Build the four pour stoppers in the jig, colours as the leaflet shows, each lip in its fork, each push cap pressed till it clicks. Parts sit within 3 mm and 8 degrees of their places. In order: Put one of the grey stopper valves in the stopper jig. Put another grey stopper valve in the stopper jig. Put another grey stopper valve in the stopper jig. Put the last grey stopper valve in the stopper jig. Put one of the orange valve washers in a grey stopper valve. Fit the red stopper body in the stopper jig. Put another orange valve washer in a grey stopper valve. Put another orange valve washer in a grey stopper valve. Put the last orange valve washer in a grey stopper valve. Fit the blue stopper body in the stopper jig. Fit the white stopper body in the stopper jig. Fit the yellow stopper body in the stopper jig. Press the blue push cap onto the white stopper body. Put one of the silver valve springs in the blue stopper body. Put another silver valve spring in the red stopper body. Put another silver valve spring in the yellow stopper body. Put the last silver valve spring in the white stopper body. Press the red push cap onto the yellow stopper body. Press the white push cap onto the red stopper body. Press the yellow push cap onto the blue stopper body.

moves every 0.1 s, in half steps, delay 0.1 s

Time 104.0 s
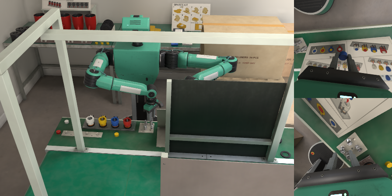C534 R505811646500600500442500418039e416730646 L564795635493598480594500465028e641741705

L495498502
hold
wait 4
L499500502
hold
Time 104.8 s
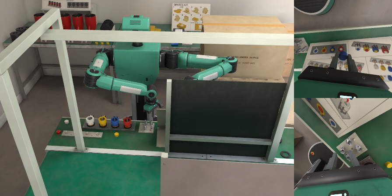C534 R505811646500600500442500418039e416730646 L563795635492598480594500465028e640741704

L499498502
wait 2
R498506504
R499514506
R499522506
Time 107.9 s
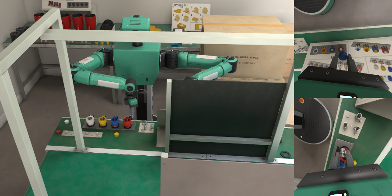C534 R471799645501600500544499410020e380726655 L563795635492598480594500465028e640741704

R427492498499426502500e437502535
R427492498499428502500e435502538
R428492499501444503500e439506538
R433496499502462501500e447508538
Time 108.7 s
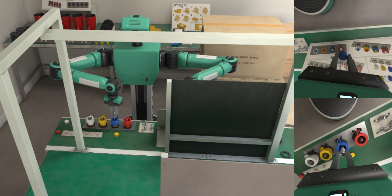C534 R445797643501600500593499464020e356728669 L563795636492598480594500465028e640741704

R499504502
R499502502
hold
R499500502
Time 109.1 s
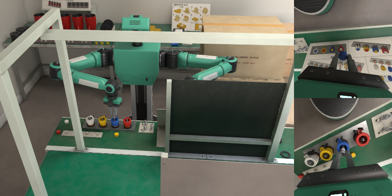C534 R444799643500600500594500465020e356729669 L563795635492598480594500465028e640741704

hold
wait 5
R499508502
R500516500499500502500
R500520500
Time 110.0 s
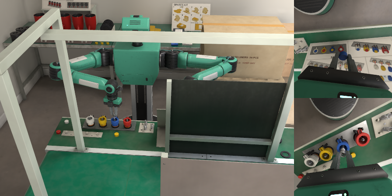C534 R444800643500600500594500465020e356729669 L563795636492598480594500465028e640741704

R499522502
R497526501
R499528502
R499522502
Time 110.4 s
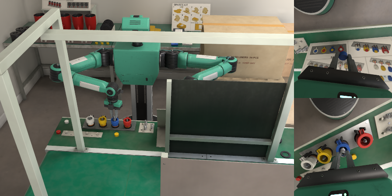C534 R444804643499600500594500465020e357732668 L563795635492598480594500465028e640741704

R499514502
R499506502
hold
hold
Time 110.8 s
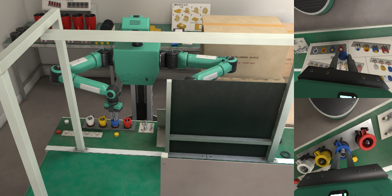C534 R444809643500600500594500465020e357734668 L563795635492598480594500465028e640741704

R499500502500500500511
hold
hold
hold
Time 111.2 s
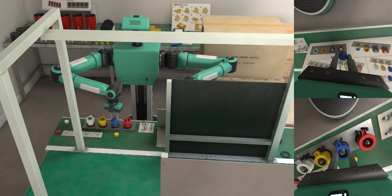C534 R444809643500600500594500465031e357734667 L563795635492598480594500465028e640741704

R497496501
R499488502
R502482501
R520484501500494500500
R544490498500486500508
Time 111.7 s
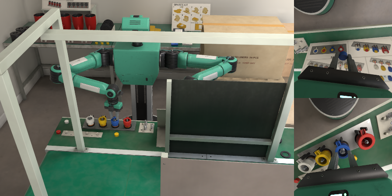C534 R444807643500600500594500465031e357733668 L563795635492598480594500465028e640741704

R573496493500466500500e564492455
R592498492500446500500
R601498492500432500500
R603498493500426500500
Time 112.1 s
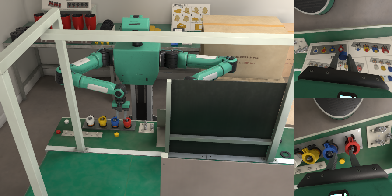C534 R459806641499600500599501490039e370732659 L563795635493598480594500465028e640741704

R604498491498424499500
R604498491498424499500
R604498491500422500500
R601500492500426500500
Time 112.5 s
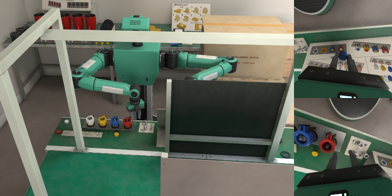C534 R480806639500600500592501539039e392734649 L563795635492598480594500465028e640741704

R590504493500442500500
R575508494498462499500
R549514496499480497500e550510495
R528518499
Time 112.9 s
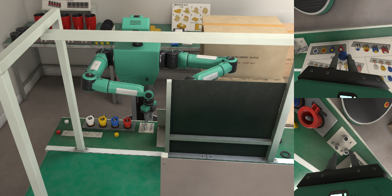C534 R503807637499600500560500580039e412737645 L563795635492598480594500465028e640741704

R509516500
R502512501
R499506502
R499502502
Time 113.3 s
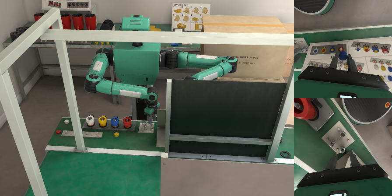C534 R507811636500600500558500581039e416739645 L563795635492598480594500465028e640741704

hold
hold
hold
R497506501
R498514499
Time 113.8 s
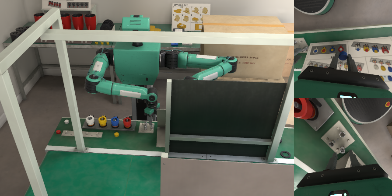C534 R507811636500600500558500581039e416739645 L563795635492598480594500465028e640741704

R499522497
R498526499
R497520501
R497512501
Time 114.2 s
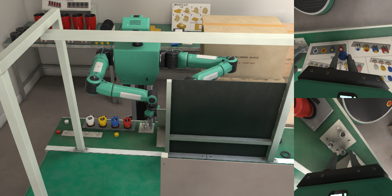C534 R507816636500600500558500581039e416742645 L563795635492598480594500465028e640741704

hold
R499500502
R499498502500500500461
hold
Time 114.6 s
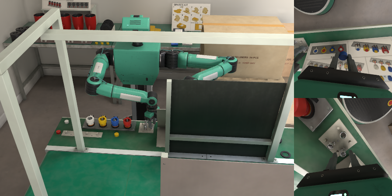C534 R507818636500600500558500581039e416743645 L563795635492598480594500465028e640741704

hold
hold
hold
hold
R499484502
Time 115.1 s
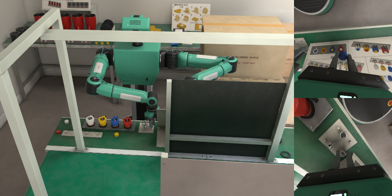C534 R507818636500600500558500581019e416743645 L563795635492598480594500465028e640741704

R496468503
R487444504500504500500
R472428506500512500500
R448432509500534500500
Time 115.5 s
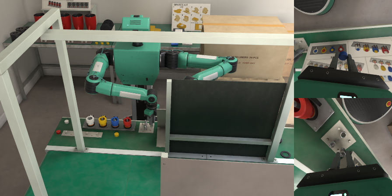C534 R506811636500600500559500581019e414739645 L563795635492598480594500465028e640741704

R426450511500558500500
R417468513500570500500
R414480514500574500500e422476520
R414486514500574500500e417478524
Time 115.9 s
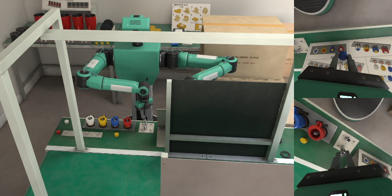C534 R494800637500600500581500558019e400731647 L563795635492598480594500465028e640741704

R414486514500572500500e423484527
R418488514500560500500e426488529
R430492513500544500500
R449496507502524501500
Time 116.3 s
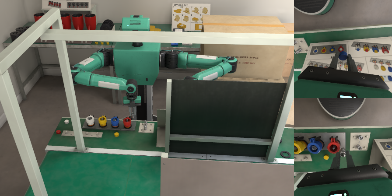C534 R473797640500600499600500502019e382727654 L563795636492598480594500465028e640741704

R468502506502508501500
R485506503500502500500
R495508502
R499506502
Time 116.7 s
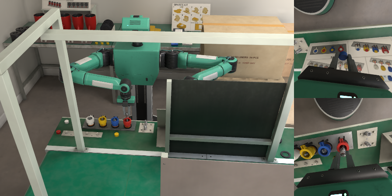C534 R465797641500600500600500491019e375727657 L563795635492598480594500465028e640741704

R499502502
hold
hold
hold
R498508499
